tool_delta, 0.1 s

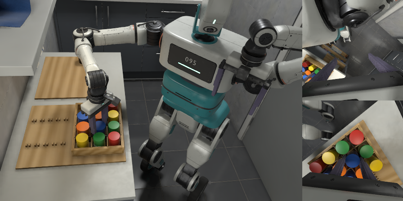R -140 841 710, 0 100 0, -59 0 -80, 52. L 336 578 642, 0 100 0, 80 0 -59, 128. Base. Camera 911, 6 68 73, 100 -9 0

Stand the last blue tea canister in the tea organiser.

R500500500500500500511
